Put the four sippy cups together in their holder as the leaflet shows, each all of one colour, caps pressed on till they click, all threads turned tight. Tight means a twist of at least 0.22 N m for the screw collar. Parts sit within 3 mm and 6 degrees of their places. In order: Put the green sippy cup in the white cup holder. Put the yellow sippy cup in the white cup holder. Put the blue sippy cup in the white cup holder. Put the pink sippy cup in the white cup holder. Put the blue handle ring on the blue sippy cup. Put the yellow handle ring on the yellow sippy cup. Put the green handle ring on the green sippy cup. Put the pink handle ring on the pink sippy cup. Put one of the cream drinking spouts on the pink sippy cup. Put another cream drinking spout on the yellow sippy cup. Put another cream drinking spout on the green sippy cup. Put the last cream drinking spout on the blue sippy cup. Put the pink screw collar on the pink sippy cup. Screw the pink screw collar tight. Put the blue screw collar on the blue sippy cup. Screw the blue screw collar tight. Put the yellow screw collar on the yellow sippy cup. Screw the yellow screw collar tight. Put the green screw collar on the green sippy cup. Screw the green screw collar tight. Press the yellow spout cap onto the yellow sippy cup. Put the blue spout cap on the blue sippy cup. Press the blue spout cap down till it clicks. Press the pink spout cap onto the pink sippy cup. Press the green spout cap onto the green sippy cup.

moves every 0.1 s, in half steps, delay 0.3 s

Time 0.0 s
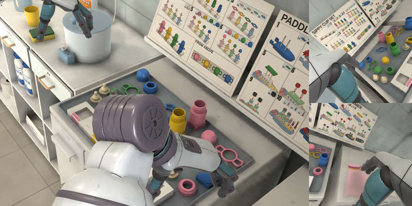C542 R522657364499600500597501526119t521486652i530630654m506630655e463658261 L440669513499600500403499475119t521514652i530370654m506370654e332681549

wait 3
R500502500 L500502500e493496500
Le491490499
Re495492497 Le487486498
Le487482498
Re495490497 Le484480499
Re496490495 Le482480498
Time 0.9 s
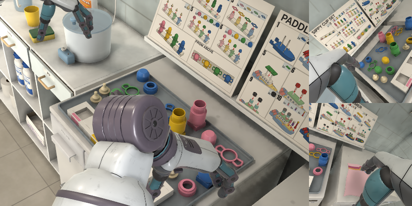C542 R522657364499600500597501526119t521486652i530630654m506630655e463658261 L440670513499600500403499475119t521514652i530370654m506370654e331680549

Re494486494 Le478474497
Re493486493 Le478470497
Re493486493 Le478470497
Re493486493 Le475466498
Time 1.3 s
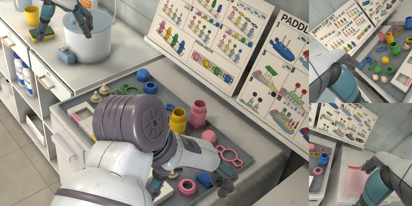C542 R522657364499600500597501526119t521486652i530630654m506630655e462655260 L440670513499600500403499475119t521514652i530370654m506370654e327675549

Re493484493 Le473462497
R500502500e493482493 Le476464496
Re491480492 L502500501e476464496
Re491482492 Le483470496
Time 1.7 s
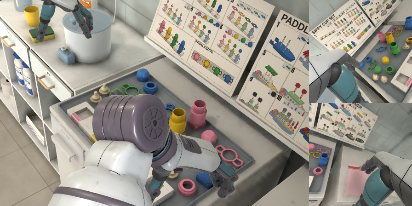C542 R522657364499600500597501526119t521486652i530630654m506630655e461653259 L440670513499600500403499475119t521514652i530370654m506370654e324671549

Re491480492 Le488478497
Re493480493 Le493490496
Re491478492 Le496494495
Re491476492 Le499498494
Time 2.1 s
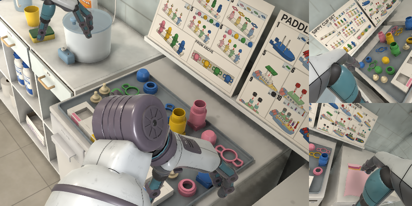C542 R521657364499600500597501526119t521486652i530630654m506630655e459649257 L440670513499600500403499475119t521514652i530370654m506370654e319663548

Re490478493 Le499500494
Re490476493 Le497500493
Re490474493 Le497496493
Re490476493 Le497496493
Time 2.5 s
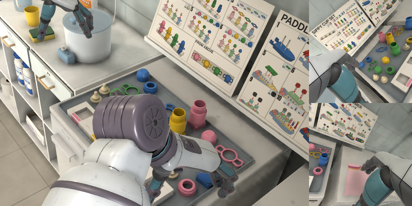C542 R522657364499600500597501525119t521486652i530630654m506630655e457645256 L440670513499600500403499475119t521514652i530370654m506370654e318662547

Re490476493 Le497496493
Re490476493 Le496494492
Re489476495 Le494492491
Re489474495 Le494490491
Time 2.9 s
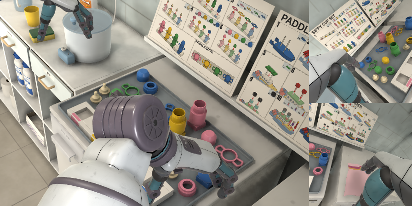C542 R522657364499600500597501525119t521486652i530630654m506630655e455640254 L440670513499600500403499475119t521514652i530370654m506370654e317662546

Re491474496 Le494490491
Re491478496 L500502500e496490492
R500498500e491478496 L502498501e494490494
Re491478496 Le494490494
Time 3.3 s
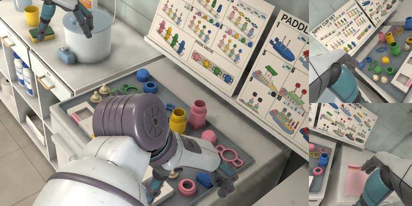C542 R522657364499600500597501525119t521486652i530630654m506630655e453634253 L440670513499600499403499475119t521514652i530370654m506370654e316660544

Re492480497 Le494490494
Re492482497 Le494490494
Re494484498 Le494492494
R500498500e494484498 L500498500e496492495
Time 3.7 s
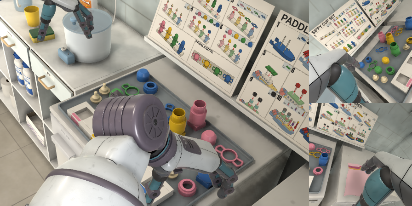C542 R522657364499600500597501525119t521486652i530630654m506630655e451629253 L440670513499600500403499475119t521514652i530370654m506370654e314658543

Re494486498 Le496494495
R500498500
R500496500e496492499 L500498500e498494496
Re497494498
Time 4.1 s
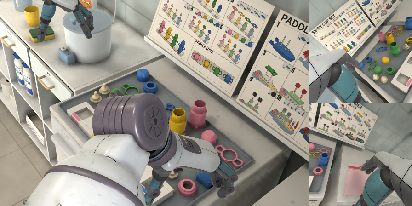C542 R522657364499600500597501525119t521486652i530630654m506630655e450626252 L440670513499600500403499475119t521514652i530370654m506370654e314657542

hold
hold
hold
hold
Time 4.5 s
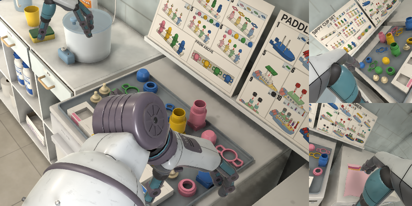C542 R522657364500600500597501525119t521486652i530630654m506630655e450624252 L440669513499600500403499475119t521514652i530370654m506370654e313656541

hold
hold
Le490470508
Le481440514
Le477420516
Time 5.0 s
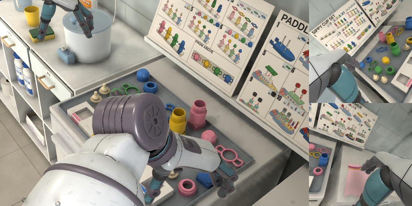C542 R522657364499600500597501525119t521486652i530630654m506630655e450625252 L440669513499600500403499475119t521514652i530370654m506370654e313656541

Le478420515
Le483424511
Le485422509
Le487428506
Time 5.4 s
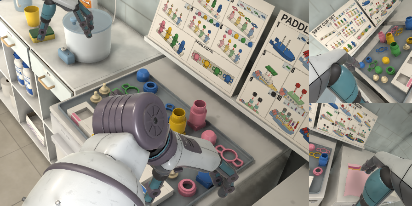C542 R522657364499600500597501525119t521486652i530630654m506630655e450624252 L440669513499600500403499475119t521514652i530370654m506370654e310646543

Le491440503
Le493452503
L501500498
Le500484500
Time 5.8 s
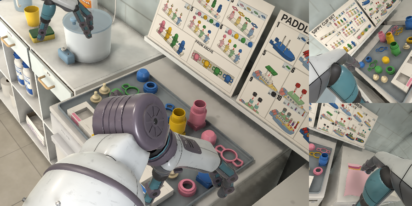C542 R522657364499600500597501525119t521486652i530630654m506630655e450624252 L440670513499600500403499475119t521514652i530370654m506370654e307630545

hold
hold
Le502496501
hold
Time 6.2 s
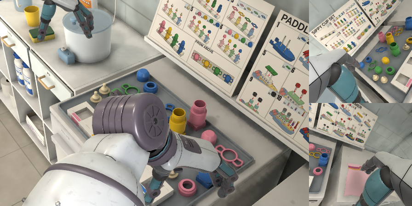C542 R522657364499600500597501525119t521486652i530630654m506630655e450625252 L440669512499600500403499475119t521514652i530370654m506370654e306622546

Le502492501
hold
hold
hold
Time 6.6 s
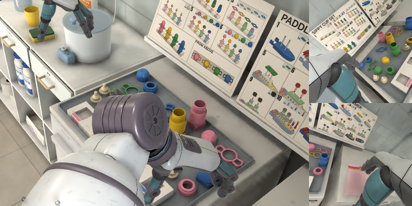C542 R522657364499600500597501525119t521486652i530630654m506630655e449624252 L440669512499600500403499475119t521514652i530370654m506370654e306621546

hold
Le502496501
hold
hold
hold
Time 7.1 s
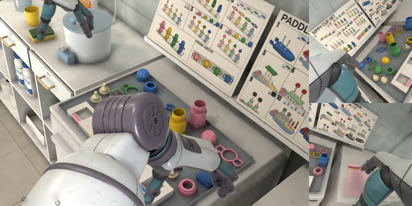C542 R522657364499600500597501525119t521486652i530630654m506630655e449624252 L440669512499600500403499475119t521514652i530370654m506370654e306620546

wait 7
Li501500500
Li502500500m501500500
Li503500500m502500500
Lm503500500
hold
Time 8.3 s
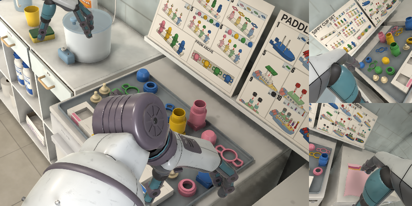C542 R522657364499600500597501525119t521486652i530630654m506630655e449624252 L440669512499600500403499475119t521514652i530371654m506370654e306620546

hold
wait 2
R505498484 L517506489t500498501i501505501m500503500e518432502
R513498470 L533512479t500494501i501509501m500506500e543378500
R520496456 L550516468502502501500t500491501i500511500m500509500e567356496
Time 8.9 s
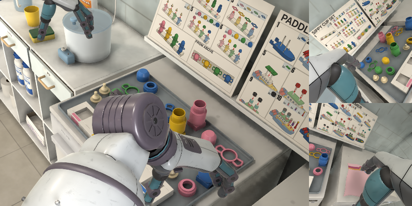C542 R522657364499600500597501525119t521486652i530630654m506630655e449624252 L440669512499600500403499475119t521514652i533371654m509370654e306620546

R525498447 L562522457500504500500t500489501i500510500m500510500e589370489
R528496442 L570524452t500489501i500510500m500511500e605386483
R533494435 L576528450499502497500i500510500m500511500e619406475
R534492429 L585532443499504497500i500511500m500511500e631428471
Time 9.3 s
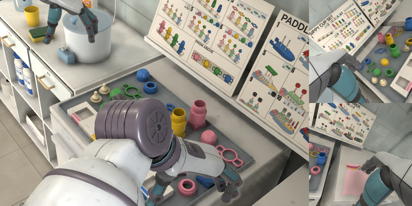C542 R523656359499600500597501525119t521486652i530630654m506630655e447624250 L445671509499600500403499475110t521509653i534380655m509376654e314600545

R536490420 L591536438t500499498i500511500m500511500
R536492420501500498500 L595536436499504497500t500495499i500510500m500511500
R532494430 L595536436499504497500t500492499i500505500m500510500
R525496447 L595534436499504497500t500490500i500504500m500505500
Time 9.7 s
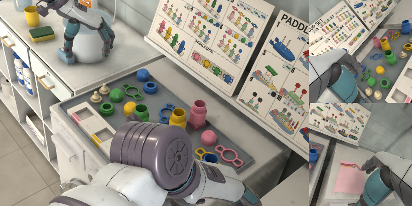C542 R531655344499600500597501526119t521486652i530630654m506630655e441623242 L463678498499600500402499478084t522498654i534395655m509392654e345577539

R514494471 L594534437499504497500t500490500i500502500m500503500
R505498489 L593536439t500498500
L593536439499504497500t500490500i500506500m500507499e603536463
R500500500 L590536440t500499500i501500500m500501500e590556473
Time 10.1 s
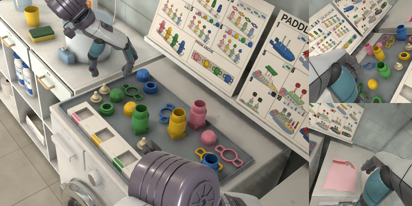C542 R536654332500600500597500526119t521486652i530630654m506630655e437623238 L479684486499600500402499480067t522490653i534402655m509402655e366573532

L566544457t500496500i500499500e563576491
L533552479e533568505
L507542497e510548511
Le501518506
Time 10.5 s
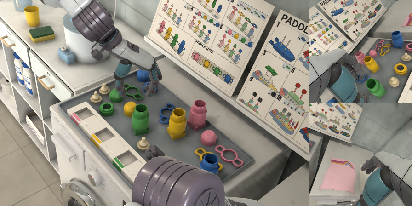C542 R537653330500600500597500526119t521486652i530630654m506630655e437623238 L498692474499600500401499483054t522481653i534407655m509406654e388578523

L498502503
hold
hold
hold
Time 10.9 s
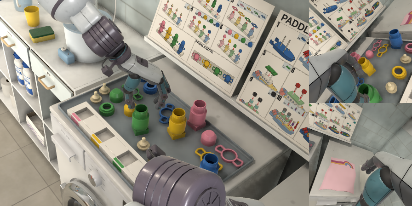C542 R537653331500600500597500526119t521486652i530630654m506630655e437623238 L502699471500600500401500483056t522481653i534404655m509404654e393588524

hold
R502500501 L502500501
hold
hold
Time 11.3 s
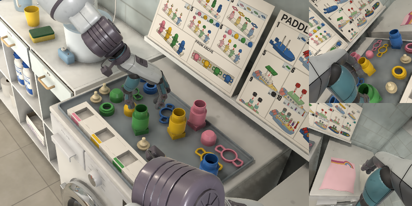C542 R537654330500600500597500525119t521486652i530630654m506630655e436623238 L502699471500600500401500483056t522481653i534404655m509404654e392588524

L489512502i500501500m500501500
L479524503t500496500i500504500m500504500
L482536502t500495500i500505500m500505500
L494538501i500505500m500505500
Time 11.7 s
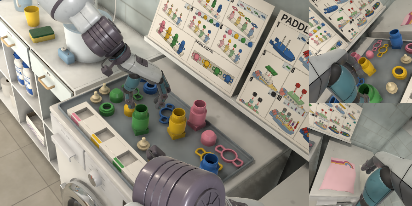C542 R537654330500600500597500526119t521486652i530630654m506630655e437623238 L502699471500600500401500483056t522481653i534404655m509404654e392588524

L500528500t500501500i500501500m501500500
Lt500494499i500503499m500503499
Lt500499500i500501500m500501500
Lt500499500m500501500
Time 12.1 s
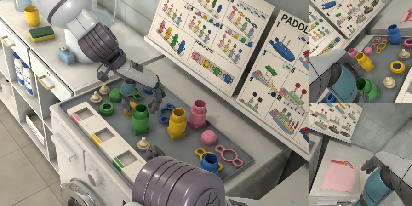C542 R537653331500600500597500526119t521486652i530630654m506630655e437623238 L499705471500600500401500483047t522477653i534409655m509409654e392591525

Lt500493499i500504500m500504500
Lt500499500i500499500m500500501
Li500499500m500499500
R500500500 L498500499
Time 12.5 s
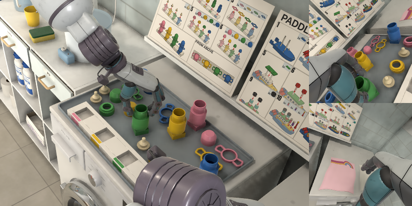C542 R537654330500600500597500526119t521486652i530630654m506630655e437623238 L500707471500600500401500483044t522475653i533411654m509410654e393592525

L498500499
hold
hold
hold
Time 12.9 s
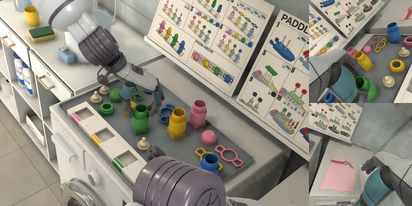C542 R537654331500600500597500526119t521486652i530630654m506630655e437623238 L499707471500600500401500483042t522473653i534411654m509411654e392592525

Lt500497500i500503500m500503500
L500502500t500496500i500505500m500504500
Lt500496500m500504500
Lt500496500i500505500m500504500
Lt499501500i501500500m500504500
L500496500t500499500i500501500m500501500
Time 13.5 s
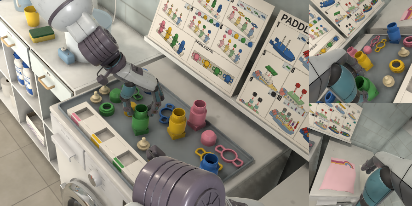C542 R537654331500600500597500526119t521486652i530630654m506630655e437623238 L499707471500600500401500483037t522471653i534413654m509413654e393592525

L498472496t500491498i499504499m500503499
L496446488500498500500t501484496i499507498m500505498
L492432461500490500500t501487497i499506498m500505498
R498500499 L483438434500482500500
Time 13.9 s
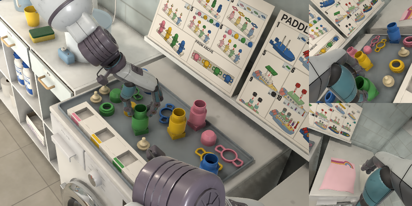C542 R537654331500600500597500526119t521486652i530630654m506630655e437623238 L499707471500600500401500483035t522471653i534416655m509416655e392592525

L476460405500476500500t501488498m499506498
L475482393502472501500t501486497i499507499e554500461
L473500384501470503500t501485497m500507498e568524459
L475510393501472503500t501484496i499509498m500508497e572526449
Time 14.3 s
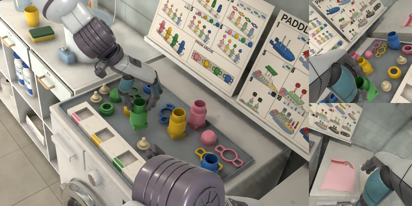C542 R537653331500600500597500526119t521486652i530630654m506630655e437623238 L497695464501600500403501477031t522468653i534416654m509415654e392585523

L480526422500480500500i499510498m500509497
L489536455500488500500
L493534481
L501514496
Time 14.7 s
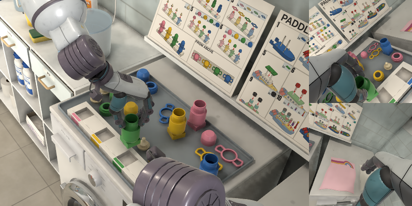C542 R537654331500600500597500526119t521486652i530630654m506630655e437623238 L492694441500600500410500456031t522467653i534417654m509416654e407588512

hold
hold
L498500499
hold
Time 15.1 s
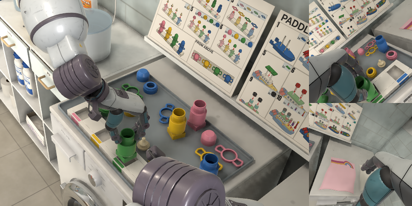C542 R537654331500600500597500526119t521486652i530630654m506630655e437623238 L491699437500600500412500453031t522468653i534417655m509416654e410590510

hold
L498500499e499506502
Le499506502
hold
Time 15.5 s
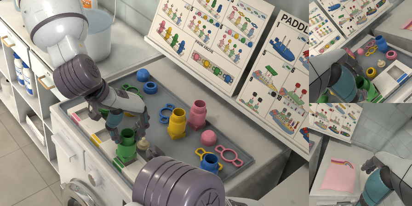C542 R537654330500600500597500526119t521486652i530630654m506630655e437623238 L491699437500600500412500453031t522468653i534417655m509416654e410590510

hold
hold
L502504501497500498500
L501512503493500496500
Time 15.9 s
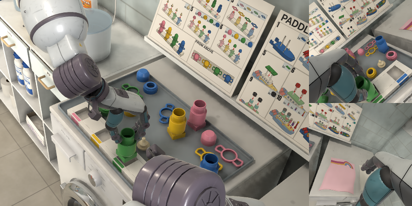C542 R537654331500600500597500526119t521486652i530630654m506630655e436622238 L490699437500600500412500453031t522468653i534417655m509416654e410591510

L499520504493500496500
L499524504
L500528500
L501526498
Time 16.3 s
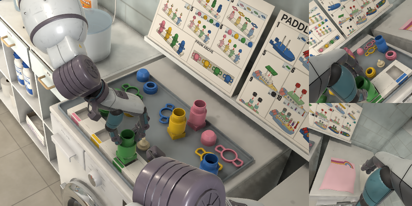C542 R537654330500600500597500526119t521486652i530630654m506630655e436622238 L491700437501600498412500453031t522468653i534417655m509416654e409592511

L501516498
hold
hold
hold
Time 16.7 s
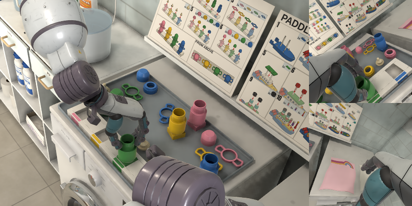C542 R537654331500600500597500526119t521486652i530630654m506630655e436622238 L491705437502600497412500453031t522468653i534417655m509416654e410596512

Lt501487497i499506498m500506498
L498502499t500496499i500502499m500502499
Lt500501500i500499500m500499500
hold
Lt500501500i500499500m500499500
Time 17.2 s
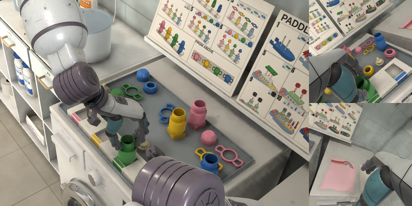C542 R537654331500600500597500526119t521486652i530630654m506630655e436622238 L491705437503600496412501453031t522468653i534417654m509416654e410596512

L500500500t500501500
L500486500t500503500i500497500m500497500
L500472500t500507500i500492500m500493500
L500464500t500509500i500489500m500489500
L499468502m500492500
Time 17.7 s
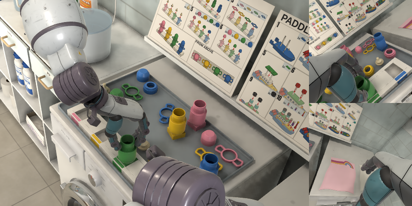C542 R537654331500600500597500526119t521486652i530630654m506630655e436622238 L491705437502600496412500453035t521470653i534415654m509414654e410596512

L500480500
Lt500502500
L500500500
hold
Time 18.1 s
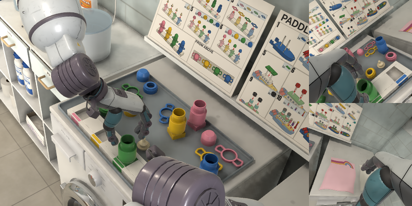C542 R537653331500600500597500526119t521486652i530630654m506630655e436622238 L491699437503600496412501453054t521479653i534404655m509404654e408592512

hold
L500500500
L500488500
L500464500e489486505
L500438500e481470507
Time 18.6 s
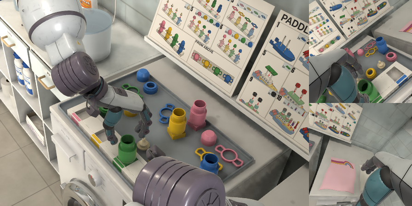C542 R537654331500600500597500526119t521486652i530630654m506630655e436622238 L491698437502600496412500453056t521480653i534403655m509403654e408592512

L498422499e480462506
L498414499
L496420499
L504412501
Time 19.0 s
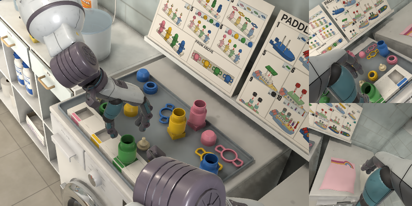C542 R538653331500600500597500526119t521486652i530630654m506630655e436621238 L491687437503600496412501453056t521480653i534403655m509403654e405586513

L500432500
L498458499
hold
L502496501
